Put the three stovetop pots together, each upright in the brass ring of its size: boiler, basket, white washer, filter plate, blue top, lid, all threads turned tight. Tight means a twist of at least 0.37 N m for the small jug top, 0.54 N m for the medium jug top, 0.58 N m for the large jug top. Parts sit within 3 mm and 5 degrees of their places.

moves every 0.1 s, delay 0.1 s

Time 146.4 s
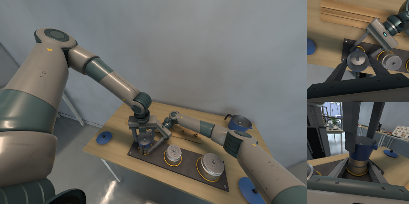C539 R486651328426534443439500579074e592604307 L488632330500600500600500491083e419519347

L500500498500575500500
L500500498500574500500e503499500
L500500498501574500500
L500500499501574500500e504499500
L500500499500560500500
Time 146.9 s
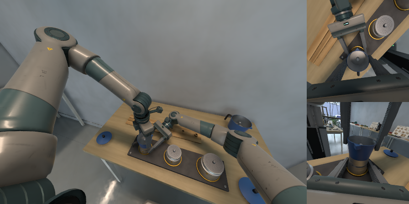C539 R486651328426534443439500579074e592604307 L488632329500600500540500408083e419518347

L500500499500537500500
hold
hold
hold
hold
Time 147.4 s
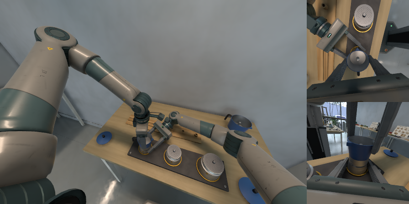C539 R486651328426534443439501579074e592604307 L488632330500600500498500400083e419518347

hold
L500500499500500500514
hold
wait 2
L501496498500499500500
L501484498500496500500e491503498
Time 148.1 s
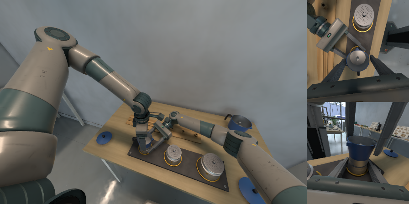C539 R486651328426534443439500579074e592604307 L488633330500600500498500400097e419518347

L501475499500488500500e486498495
L501477499501468500500
L500486499500449500500
L501495498500435501500e501498500
L501498499500430500500e502498500
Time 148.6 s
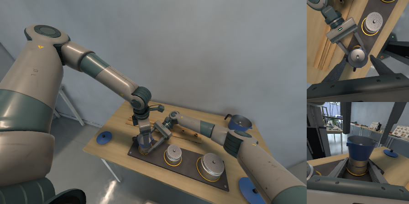C539 R486650328426534443439500579074e592604307 L488625330500600500536500407097e416517346

L501499499500429501500
L501499499500428500500e503496499
L501499498500428500500
L501499499500428500500e503496499
L500500498500428500500
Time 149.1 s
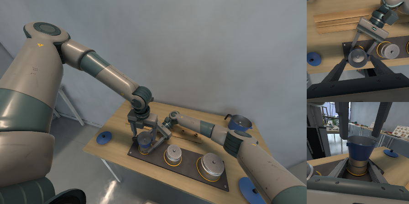C539 R486650328426534443439500579074e592604307 L488625329500600500598500483097e417515345

L500500499500428500500e502498500
L500499499500428500500e502496499
L501499499500428500500
L501499499500428500500e503496499
L501499498500428500500
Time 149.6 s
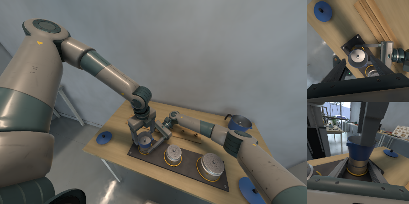C539 R486650328426534443439500579074e592604307 L488625330500600500565500576097e418513345

L500499499500429500500e503495499
L500499498500429500500
L500499498500429500500e503495499
L501499498500428500500
L501499499500428500500e504494498
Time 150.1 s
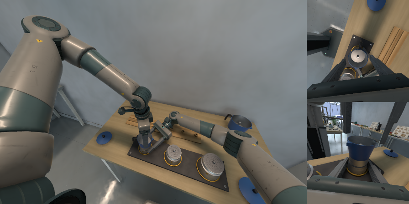C539 R486651328426534443439500579074e592604307 L488626329500600500468500595097e418512344

L501499499500428500500
L500499499500428500500
L501499498500428500500e504496499
L500499499500428501500
L501499499500428501500e507494499
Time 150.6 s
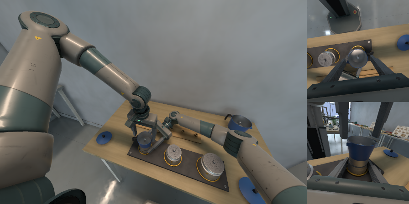C539 R486650328426534443439500579074e592604307 L488625329501600500402501521097e419510343

L500501499500431501500
L501511499500449500500e501515507
L501522498500472500500e496535515
L500523498e495537515
L500515499e498525509
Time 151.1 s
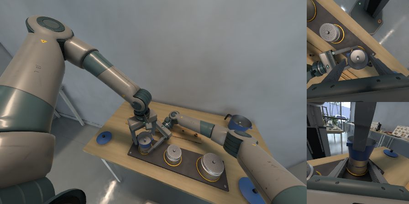C539 R486651328426534443439500579074e592604307 L488630330500600499414500448097e420512345

Le499510503
L501500498501500500500
hold
hold
hold
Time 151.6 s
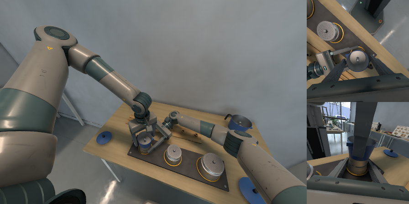C539 R486650328426534443439500579074e592604307 L488632329500600500415500447097e420518347

L500499499500500500460
L500499499500500500460
L500499499500500500460
L500499499500500500490
L500499499500511500490
L500500499500533500490
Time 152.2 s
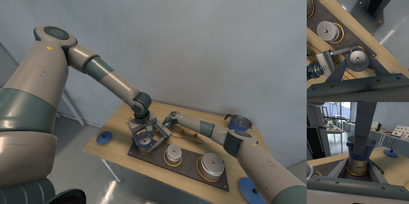C539 R486650328426534443439501579074e592604307 L488632329500600500415500448083e419518347

L500500499500555500500e502501501
L501500499500569500500
L501500499500573500500e502499501
L501500499500573500500
L500500499500572499500e493513502
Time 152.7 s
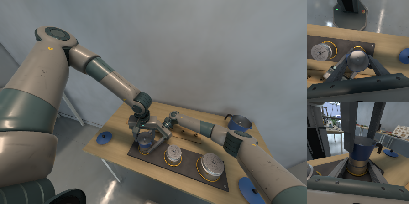C539 R486651328426534443439501579074e592604307 L488632330500600500401500516083e420518347

L500500499500573499500
L501500499500574499500
L501500499500574499500
L501500498500574499500e499502500
L501500498500574499500
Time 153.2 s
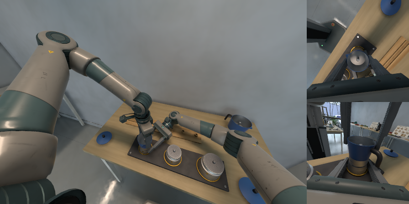C539 R486651328426534443439501579074e592604307 L488632330500600500465500594083e418521348

L501500498500575500500e502498500
L501500498500575500500
L501500498500575500500e502499500
L501500498500575500500
L501500498500575500500e502499500
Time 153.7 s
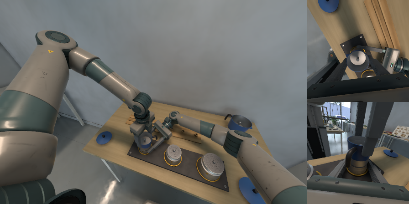C539 R486650328426534443439500579074e592604307 L488632330500600500566500575083e418520348

L500500498500574500500
L500500498500568500500
L500500498500552500500e497510502
L500500498500536500500e494514503
L500500498500525500500
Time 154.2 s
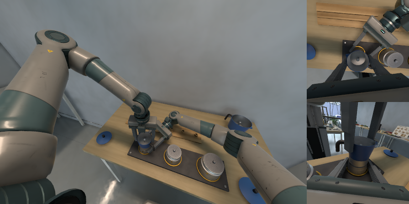C539 R486650328426534443439500579074e592604307 L488632330500600500599500485083e418521348

L500500498500521500500
L500500498500520500500
L500500498500520500500
L500500498500521500500
L500500498500521500500
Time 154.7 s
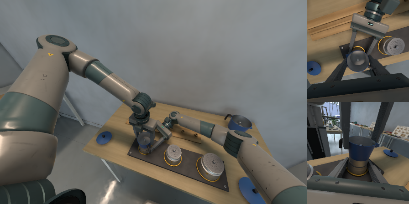C539 R486650328425534443439500580074e592604307 L488633330500600500589500454083e416523348

L500500498500521500500
L501500499500518500500
L501500499500513500500
hold
hold
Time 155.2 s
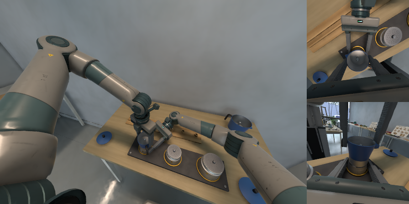C539 R486650328425534444440501580074e593604306 L488633329500600500574500433082e416524348

hold
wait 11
L501499499500505500500
L501499499500507500500
L501499499500507500500
hold
